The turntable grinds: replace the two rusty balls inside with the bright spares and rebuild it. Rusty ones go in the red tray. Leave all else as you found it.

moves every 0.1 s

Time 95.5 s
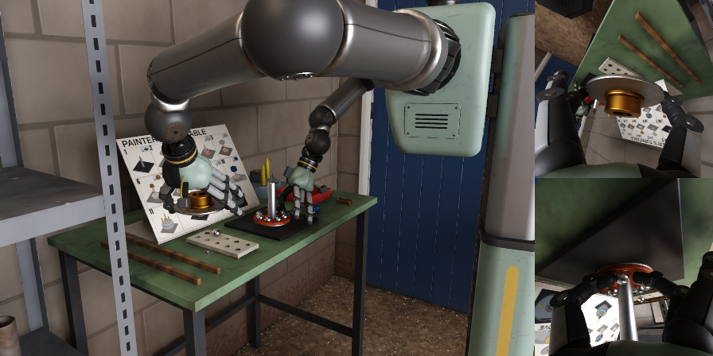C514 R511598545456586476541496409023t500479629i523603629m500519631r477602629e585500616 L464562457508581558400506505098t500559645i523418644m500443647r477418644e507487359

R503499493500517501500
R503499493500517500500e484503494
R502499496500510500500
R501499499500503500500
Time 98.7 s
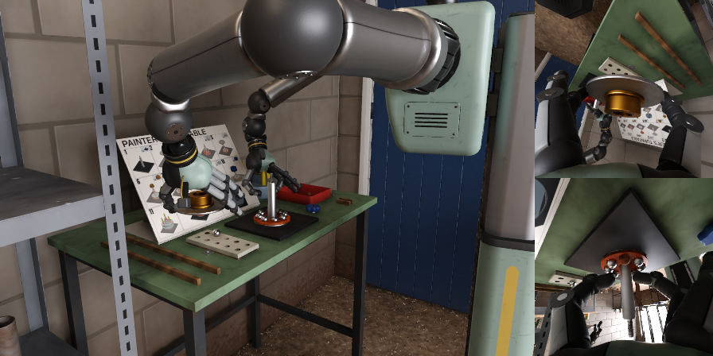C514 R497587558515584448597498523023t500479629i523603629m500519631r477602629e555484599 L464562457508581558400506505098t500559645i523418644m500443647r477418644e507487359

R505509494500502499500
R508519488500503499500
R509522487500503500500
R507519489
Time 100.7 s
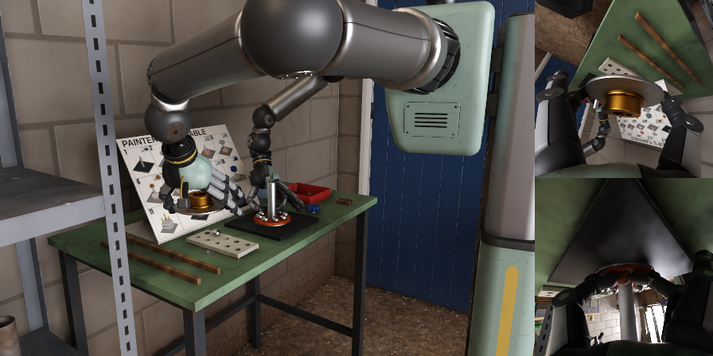C514 R500598551513583446598497519016t500482628i523597634m500516630r477597634e555492599 L464562457508581558400506505098t500559645i523418644m500443647r477418644e507487359

Rt500506497i500493505m500490495r500495504
Rt500507497i500496503m500489494
Ri500497502m500488494
R503499499t500508496i500497502m500487493
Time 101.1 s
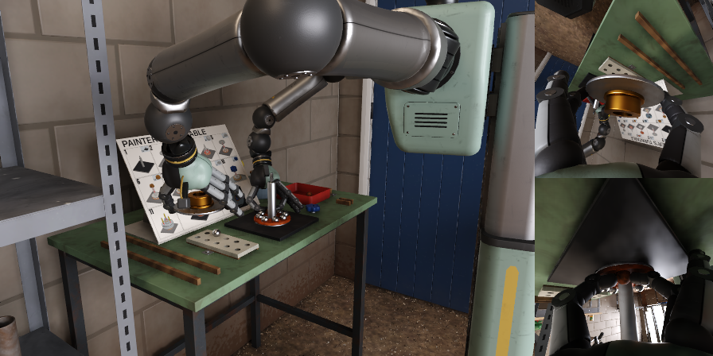C514 R500598551513583446598497519016t500482628i523591638m500515630r477592638e555492599 L464562457508581558400506505098t500559645i523418644m500443647r477418644e507487359

R503497499
R502495499t500509496i500497502m500486493
R502494499t500509495i500496502m500485492r500499501
R502493500t500510495i500496502m500484492r500498501
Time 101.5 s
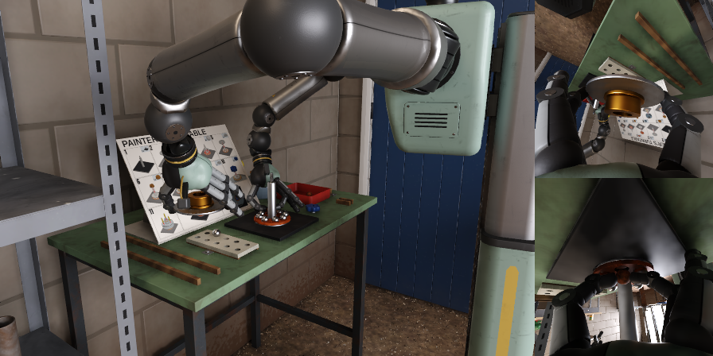C514 R500597550513583446598497519016t500482629i523588640m500515631r477592638e555491600 L464562457508581558400506505098t500559645i523418644m500443647r477418644e507487359

R501494501t500507496i500495503m500488494
R501496501t500506497i500494503m500491495r500498501
hold
Rr500503498
Ri500496502
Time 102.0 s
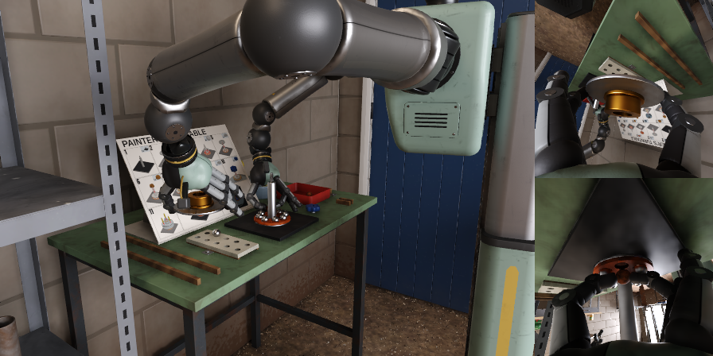C514 R500595550513583446598497519016t500482629i523581644m500515631r477585643e555490600 L464562457508581558400506505098t500559645i523418644m500443647r477418644e507487359

R502498501
R503489503501501500500
R506480508503502498500
R515481523507506495500
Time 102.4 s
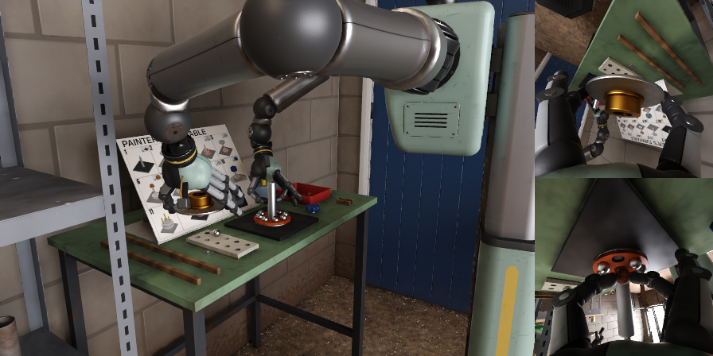C514 R502590553514585449598494516015t500482629i523578645m500515631r477586642e557487601 L463562457508581558400506505098t500559645i523418644m500443647r477418644e507487359

R524488539512510492500m500490495
R530492550516513490500e518491512
R533494555517514489500t500508496m500489494e519494513
R534495556518515490500t500509496m500487493e520496512
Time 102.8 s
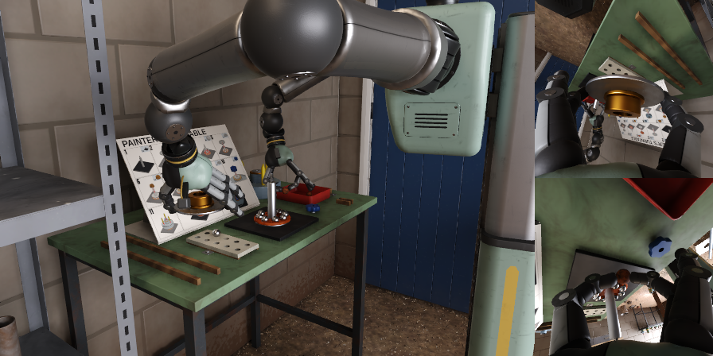C514 R513588572518591464598480496015t500482629i523578645m500515631r477586642e566482607 L464562457508581558400506505098t500559645i523418644m500443647r477418644e507487359

R533495556518516491500t500510495m500485492e521497512
R531496551517515492500t500511494m500483490
R527495545516513494500t500512493m500482489
R521497534512509496500
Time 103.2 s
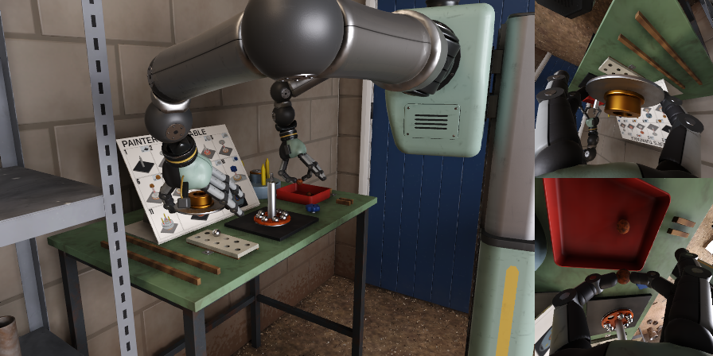C514 R526586595522596483591474469015t500482629i523578645m500515631r477586642e575480612 L464562457508581558400506505098t500559645i523418644m500443647r477418644e507488359

R514498523508506497500t500511493m500483490
R508499512505503498500t500510494m500485491
Rt500506496i500499500m500490495r500502499
Rt500506497m500491496
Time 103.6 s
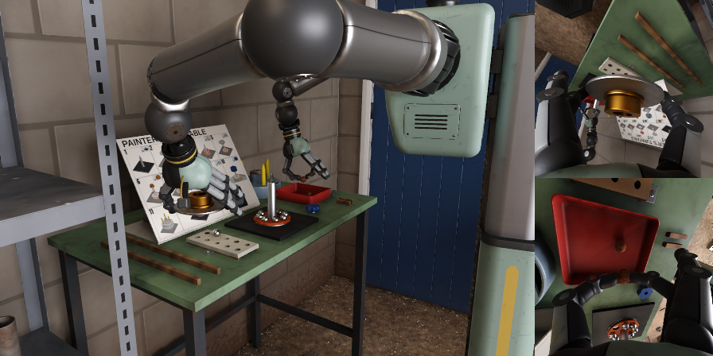C514 R530586601524596489588474461015t500482629i523577645m500515631r477586642e577479612 L464562457508581558400506505098t500559645i523418644m500443647r477418644e507488359

Rr500502498
Rm500491495r500502499
hold
Ri500501500r500498501
R502502498498500496500r500499501
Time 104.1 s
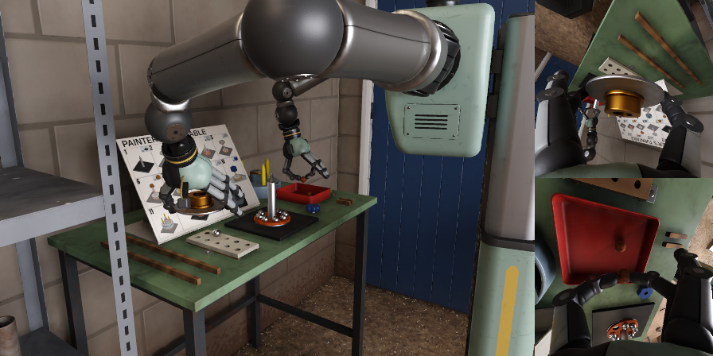C514 R530586601524596489588474462015t500482629i523577645m500515631r477588641e577479612 L464562457508581558400506505098t500559645i523418644m500443647r477418644e507488359

R503505497496501492500
R502515497497500492500r500499501
R501525498498500495500r500500499
R502526498
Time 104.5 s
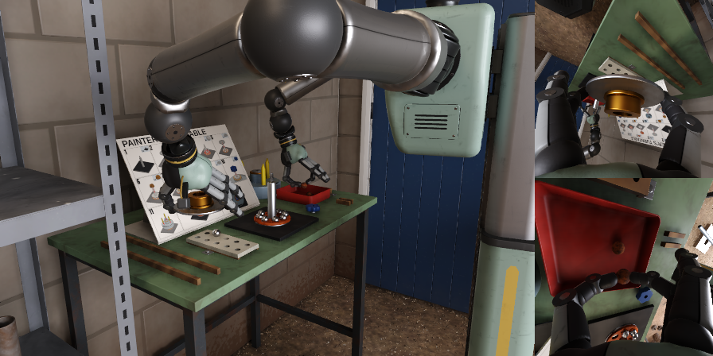C514 R530592600534593485585463463015t500482629i523578645m500515631r477587641e568484609 L463562457508581558400506505098t500559645i523418644m500443647r477418644e507488359

R503520500
R502515500500500500500r500504498
R502512500
R501506500
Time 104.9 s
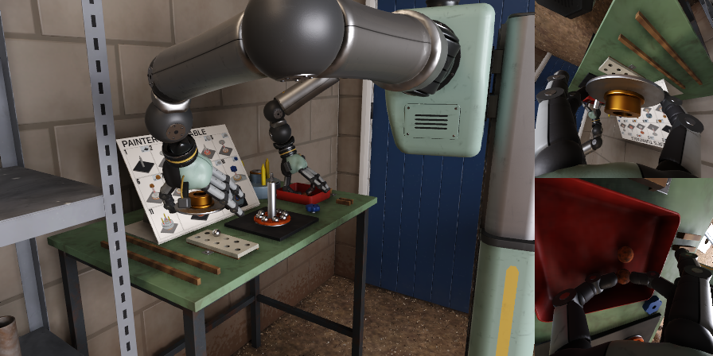C514 R531600600535592484585462463015t500482629i523578645m500515631r477587642e566489608 L464562457508581558400506505098t500559645i523418644m500443647r477418644e507488359

hold
hold
hold
Rt500503498m500495498r500499500
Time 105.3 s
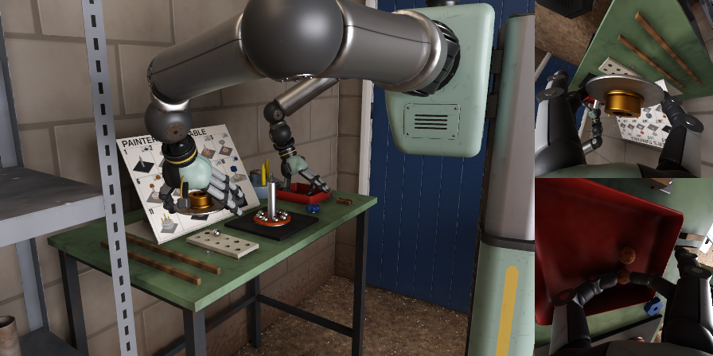C514 R530600600535593484585462463015t500482629i523578645m500515631r477588640e566490608 L464562457508581558400506505098t500559645i523418644m500443647r477418644e507488359

Rt500501500m500499500r500499500
Rt500499500m500501500r500501500
Rr500501500
Rt500498500m500502500
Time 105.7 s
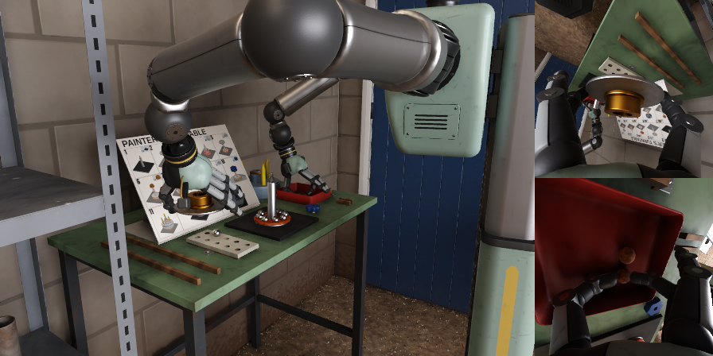C514 R530600600535593484585462463017t500482629i523578645m500516631r477589640e566490608 L464562457508581558400506505098t500559645i523418644m500443647r477418644e507488359

Rt500498500i500502499m500502500r500501500
Rt500495500i500513493m500505500r500506495
Ri500514492r500509493
Ri500514492
